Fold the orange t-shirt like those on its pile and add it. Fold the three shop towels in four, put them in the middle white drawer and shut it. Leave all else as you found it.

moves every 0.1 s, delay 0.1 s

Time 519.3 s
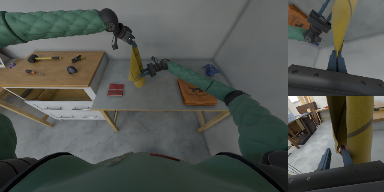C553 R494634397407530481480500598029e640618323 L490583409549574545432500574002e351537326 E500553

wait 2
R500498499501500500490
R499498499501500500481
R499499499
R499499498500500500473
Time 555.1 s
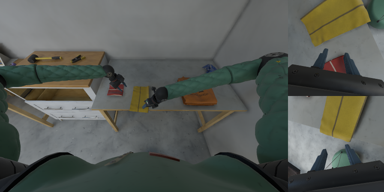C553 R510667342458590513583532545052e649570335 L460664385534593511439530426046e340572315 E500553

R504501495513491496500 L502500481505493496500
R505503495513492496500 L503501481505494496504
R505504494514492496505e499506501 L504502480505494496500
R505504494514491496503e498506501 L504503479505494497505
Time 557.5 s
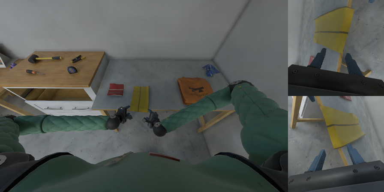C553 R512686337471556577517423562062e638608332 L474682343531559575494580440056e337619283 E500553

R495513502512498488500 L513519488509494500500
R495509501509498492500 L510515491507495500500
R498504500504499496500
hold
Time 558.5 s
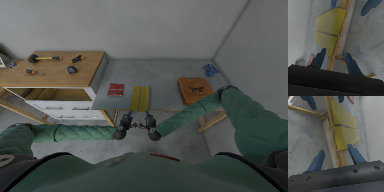C553 R510692338476547585500413549066e630617332 L479691339525548584500587450056e345633280 E500553

hold
hold
R500501511501500500504 L501499505
R500503523e499491505 L502500512
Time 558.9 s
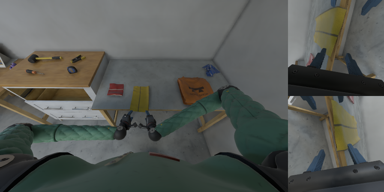C553 R510692338476547585500413549066e630617332 L479691339525548584500587450056e345632280 E500553

R500503525501500500500e499490506 L502500514
R500502522501500500497e499492505 L502500514
R501501518e500493504 L502500513
R501499516e500492504 L501499512500500500503
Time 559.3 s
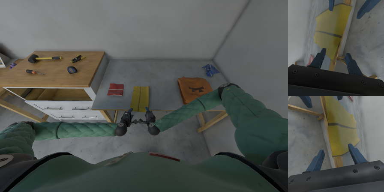C553 R509694349477546586500412547067e630614334 L479692345525548584500587450056e346632282 E500553

R501499513e500493504 L501500511
R500499511500500500495 L501500511500500500492
R501499505 L501499508
R501497498499500500492 L500497505499500500486
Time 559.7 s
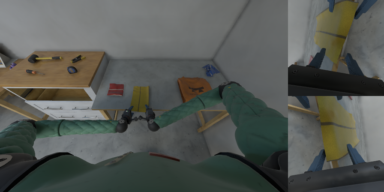C553 R509695355477546586500412547062e630612335 L480693351525549584500587450057e347632284 E500553

R501495493498500501500
R501494491498500501488 L501497500498500501491
R501494491498500500500 L501497499
R500494493497500500489 L501497499498500500491
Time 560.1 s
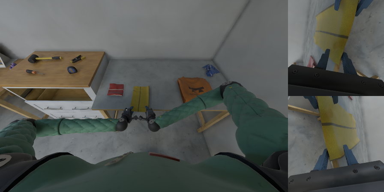C553 R509693352476548584501413550042e631612334 L480692352524551583499585448036e347631285 E500553

R500495495496500500500 L501497498
R500495497496500500489 L501497498498500500492e500496506
R501495498497500500500 L500497498498500500500e500495507
R501495498497500500490 L501496498498500500492
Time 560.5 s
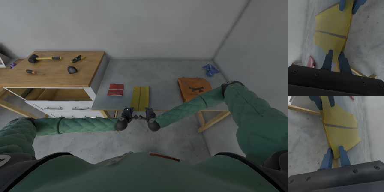C553 R509691351476553582501416554020e632610335 L480691351525553581500584445019e347630286 E500553

R501496498 L501496498498500500500
R501497499498500500500e500494503 L501497498498500500497
R501498498e499495503 L501498498
R500499498499500500490 L501499497499500500495
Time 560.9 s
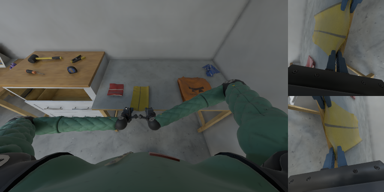C553 R509690350477556580500418557010e633608335 L479690351525555580500582443006e346628287 E500553

R500501497 L501502497
R501502497 L501503497
hold
R501500499
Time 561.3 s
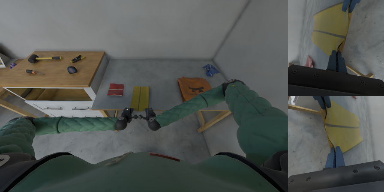C553 R509691349477556579500418558003e632608335 L480691350525555579500582443003e346629287 E500553

hold
hold
R502487510494500500500 L502488512493500500500
R504475521487500500500e513461510 L503476525486500500500
R505471524483499500500e514452511 L504472529483500500500
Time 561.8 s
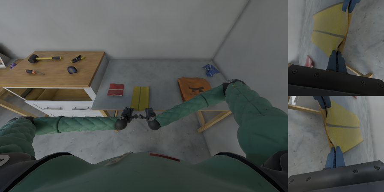C553 R510689351477558578500420560003e634606336 L480689352524558578500580440003e346627289 E500553

R504474522483499500500e511455510 L504475526483500501500
R503476519483500501500e508457509 L503476523483501501500
R502477517483500501500 L502477520483501500500
R502480515483500500500 L502479518483500500500
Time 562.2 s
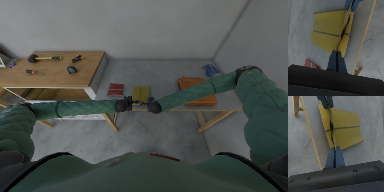C553 R511678361476576561501438578003e638587339 L481679364524576560499562422003e347615302 E500553

R502481516483500500500 L502481517483500500500
R502483515484500500500 L502484516484500500500
R502486515484500500500 L502485516484500501500
R502488514483500500500 L502487517483500501500
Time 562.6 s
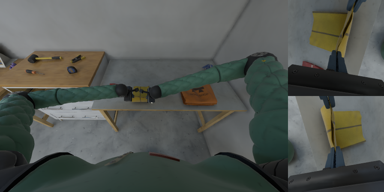C553 R511671368476588540501459591003e640571342 L481671372525588540499541409003e349605312 E500553

R502489514483500500500 L502489516483500500500
R502491514483500500500e489477509 L502491515483500500500e515488521
R502491514483500500500 L502492515483500500500e517490522
R502492513483500500500 L501492515484500500500
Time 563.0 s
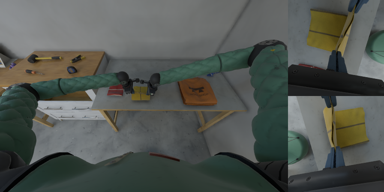C553 R512667375476595517501483598003e637560344 L482667379524596516499517401003e354599320 E500553

R502495513483500500500 L502494514484500501500
R502497514484500500500 L502496515484500501500
R502500514484500500500 L502500516484500500500
R502503515483500500500e483516509 L502503516483500500500
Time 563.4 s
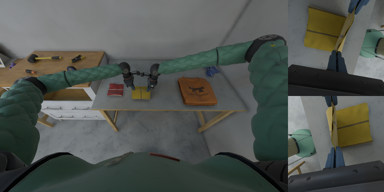C553 R513664381476597493501507600003e634558346 L483665386524597493499493400003e361596327 E500553

R502506515484500500500 L502506516484500500500
R502509516484500500500 L502509516484500501500
R501511517483500500500 L501511516484500501500
R502512518484500500500 L502512517484500500500e537509519
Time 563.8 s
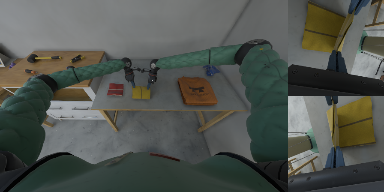C554 R513667388476592469501532595003e628564349 L483667393524592468499468405003e371599334 E500553

R502513518484500500500 L502513519484500500500
R502516519484500500500 L502515520484500501500
R502520520484500500500 L502519521484500501500
R502522523484500500500e449537511 L502522523484500501500
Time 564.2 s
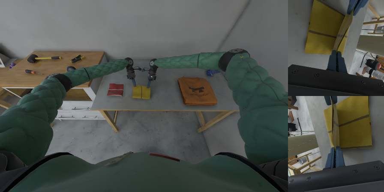C554 R514674397475581447500555584003e617576352 L484674402524581446499445416003e385603340 E500553

R502521522486500500500e446535510 L502521521486500501500
R501513513491500500500 L502513512491500500500
L501503503
hold
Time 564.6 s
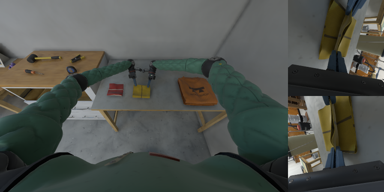C554 R514683405475568431500571571003e602587354 L485683410524568431499429430003e403608345 E500553

hold
hold
R500500500 L500500500
R499501501
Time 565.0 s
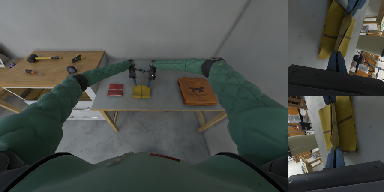C554 R514682405475569432500570571003e602587355 L485683410524569431499429429003e403608346 E500553

R499501500 L499500500
hold
L500498498
hold
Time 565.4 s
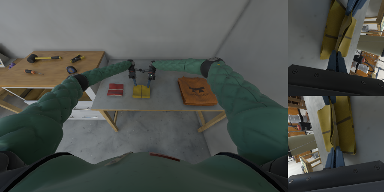C554 R514683405475569432500571571003e601588354 L484683410524568431499429429003e404608345 E500553

hold
hold
hold
hold
R500502501499500500500 L500502501
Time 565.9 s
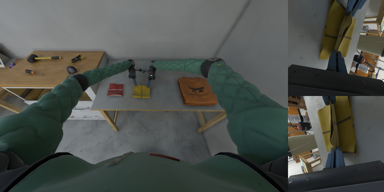C554 R514683405475569432500571571003e601588355 L484683410524568431499429429003e404608346 E500553

R500505503 L500505503499500500500
R500506504498500500500 L500507504498500500500
R500506504498500500514 L500507504498500501514
R500505502499499500504 L501505503499500501504
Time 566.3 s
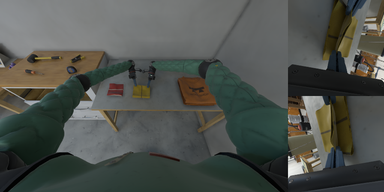C554 R514685407475567430500572569003e598590355 L484686412524567430499428431003e407609346 E500553

R500502501499500499505 L500503502499500500508
R500499499 L500499499
R500497496500500500500 L501496496500500500512
R501495497500500500506 L500495497
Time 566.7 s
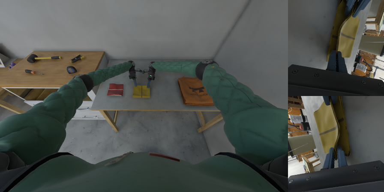C554 R514687408475566429501573568010e595592355 L484688413524566429499427432007e410610347 E500553

R501495500500500500500 L500496499
R501496506 L500496503
R502497511 L499496507
R502497512e471507504 L499496509
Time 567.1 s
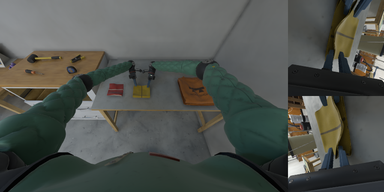C554 R514686409475566429501573568016e595592355 L484687414524566429500427432016e410610347 E500553

R501497512 L499497509
R502496512 L500497508
R503496511501500500505 L499496507501500500505
R504490510504499500500 L499491506504500500500
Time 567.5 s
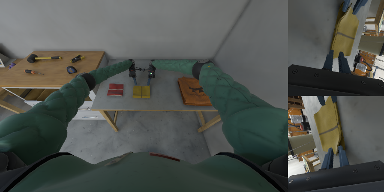C554 R515685415475566429501574568016e590592356 L484686418524566429499427432016e415609348 E500553

R507485508508499499500 L499485505508500501500e502489505
R510479506513499498500 L499479504512501501500
R513475504515499498503e521475501 L499474503515501501503
R513474504516499498500e521473500 L499474502516500501500
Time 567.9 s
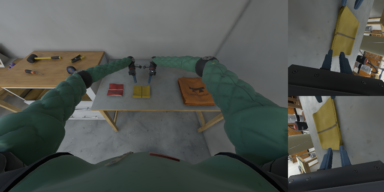C554 R517680419477574437500565576021e596585356 L484680420523574436499435424021e409604349 E500553

R513474504516499498503e521475498 L499473503517500500503
R512474505516499499500e518477498 L499474503516500500500
R513475505516499499503 L499474503515500501503
R513474505516499498500 L499473503516501501500
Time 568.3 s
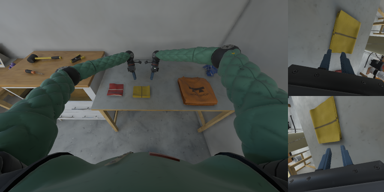C554 R523669421480588456500545589027e610570355 L483670422522587456500455411027e394596347 E500553

R513476504515499498500 L499475501515501500500
R507484502509500499500 L500483500509500500500
L500493500503500500500
R500499499
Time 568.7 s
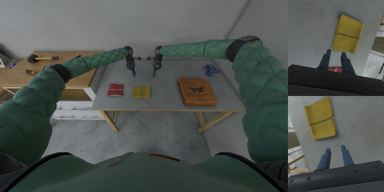C554 R528660424482595475501526597030e620560352 L483660424520595475500474403030e385591345 E500553

hold
hold
hold
R500497497 L500497497
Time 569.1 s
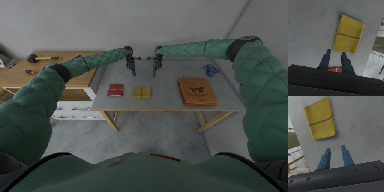C554 R528661423482595474501526597030e620560352 L483661424520595475499474403030e385591345 E500553

R501496496 L500496496
hold
hold
hold
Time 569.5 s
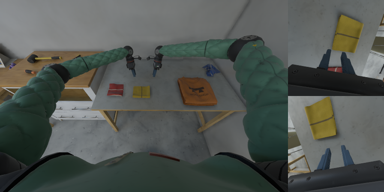C554 R528660423482595475501526597030e621560352 L483660423520595475499474403030e385590345 E500553

B500499500
B502496500
B505493499
B508489499
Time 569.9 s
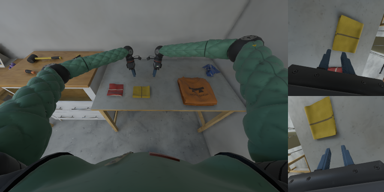C554 R528660423482595474501526597030e622560352 L483660423521594475499474403030e385591345 E500553

B511484500
B513480500
B515477499
B517475499
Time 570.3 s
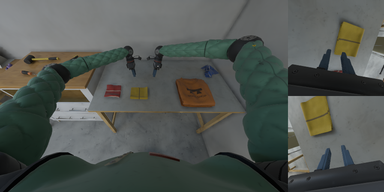C554 R528660423482595474501526597030e622560352 L483660424521594475499474403030e386591345 E500553

B520471499
B521468498
B522467498
B523467499
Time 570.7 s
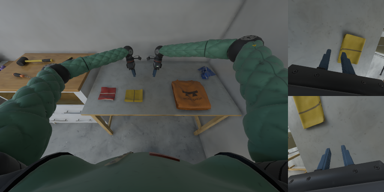C554 R528660423482595475501526597030e622560352 L483660424521594475499474403030e386591345 E500553

B523466499
B522466498
B522467498
B522468499
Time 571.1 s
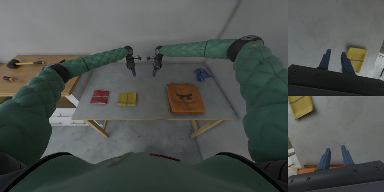C554 R528660423482595474501526597030e621560351 L483660423520594474499474403030e385590344 E500553

B521469499
B519472499
B517475499
B514478499
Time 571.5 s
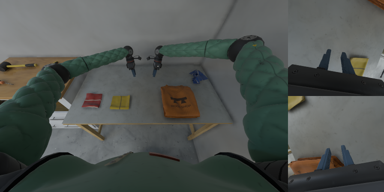C554 R528660423482595474501526597030e621560352 L482660423520595475499474403030e384590344 E500553

R498497498 B513481499
B510485499
B507489500
B504494500
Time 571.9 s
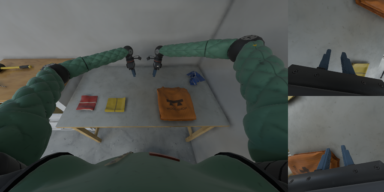C554 R527660423482595474501526597030e621560351 L482660423520595475499474403030e384590344 E500553

hold
hold
R499498498 L499498498
B496503498
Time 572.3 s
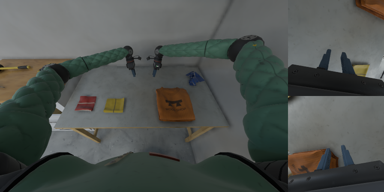C554 R527660423482595474501526597030e621560352 L482660423520595475499474403030e384590344 E500553

B488510493
B478520488
B469528483
B462534479
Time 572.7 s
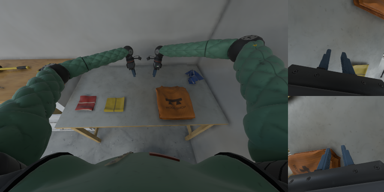C554 R527661421482595474501527596030e620560349 L482661422520594474499474404030e382590342 E500553

B457538477
B454541476
B455540476
B461536478
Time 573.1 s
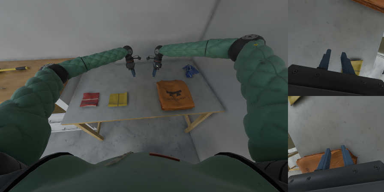C554 R527659422482595475501526597030e621560352 L482659423521595475499474403030e384590344 E500553

B466532481
B474524485
B484514491
hold
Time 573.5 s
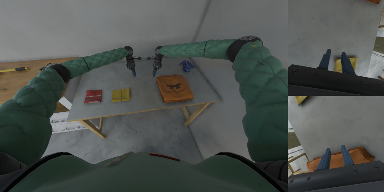C553 R528660424482595474501526597030e621561353 L483660424521594475499474403030e386591346 E500553

hold
hold
hold
hold
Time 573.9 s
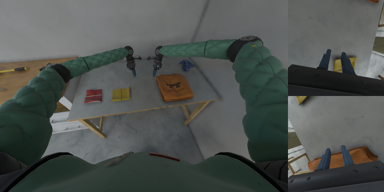C554 R528661423482595474501526596030e620561352 L483661424520594474499474403030e385591345 E500553

hold
hold
hold
hold
